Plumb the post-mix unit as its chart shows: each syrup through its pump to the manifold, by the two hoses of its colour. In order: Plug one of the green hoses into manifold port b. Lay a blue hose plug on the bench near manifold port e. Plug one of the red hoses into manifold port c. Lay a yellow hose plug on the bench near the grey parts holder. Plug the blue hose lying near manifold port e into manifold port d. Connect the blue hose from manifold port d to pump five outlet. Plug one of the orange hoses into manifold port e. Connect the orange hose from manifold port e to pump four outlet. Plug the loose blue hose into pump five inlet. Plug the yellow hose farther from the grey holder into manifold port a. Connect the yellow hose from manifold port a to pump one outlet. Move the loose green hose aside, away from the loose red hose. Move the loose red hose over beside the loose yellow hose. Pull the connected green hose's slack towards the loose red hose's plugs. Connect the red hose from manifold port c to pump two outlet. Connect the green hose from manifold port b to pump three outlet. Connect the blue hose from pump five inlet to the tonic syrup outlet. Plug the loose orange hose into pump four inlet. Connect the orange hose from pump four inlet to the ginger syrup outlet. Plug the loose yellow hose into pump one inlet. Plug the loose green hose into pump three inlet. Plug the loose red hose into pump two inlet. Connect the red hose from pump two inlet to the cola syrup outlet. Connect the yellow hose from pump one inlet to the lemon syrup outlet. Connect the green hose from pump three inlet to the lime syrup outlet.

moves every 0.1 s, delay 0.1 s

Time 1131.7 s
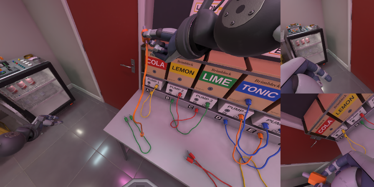C544 R503521324420498560536579550006t513526605i513552605m505538552r492536547e588516260 L396614320538577552581500441016t513481605i513440605m506464562r492466556e375595224 E500545

Rt502515495i502486495
Rt502516495i502485495
hold
hold
Rt503515495
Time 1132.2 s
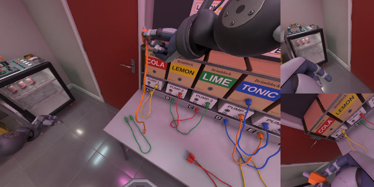C544 R503521324420498560536579550006t513526605i513552605m505538552r492536547e588516260 L396614320538577552581500441016t513481605i513440605m506464562r492466556e375595224 E500545

hold
Rt503514496i503486495
Ri502486495
Rt502513496
hold
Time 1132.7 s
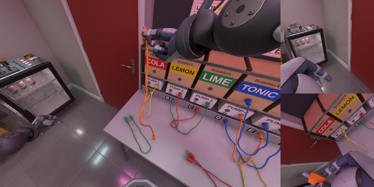C544 R503521324420498560536579550006t513526605i513552605m505538552r492536547e588516260 L396614320538577552581500441016t513481605i513440605m506464562r492466556e375595224 E500545

hold
hold
hold
hold
hold
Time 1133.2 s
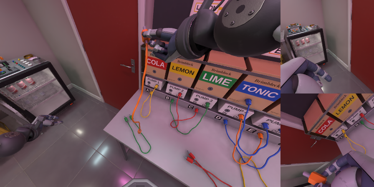C544 R503521324420498560536579550006t513526605i513552605m505538552r492536547e588516260 L396614320538577552581500441016t513481605i513440605m506464562r492466556e375595224 E500545

B500502498
B498509490
B494521477
B491533463
B490544452
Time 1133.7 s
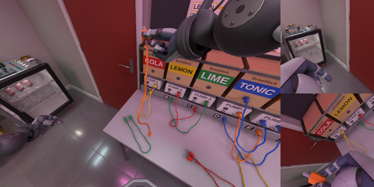C544 R503521324420498560536579549006t513526605i513552605m505538552r492536547e586516259 L395614319537577552581500442016t513481605i513440605m506464562r492466556e372595223 E500545

B489550444
B489552442
B489550444
B490545451
B492535461
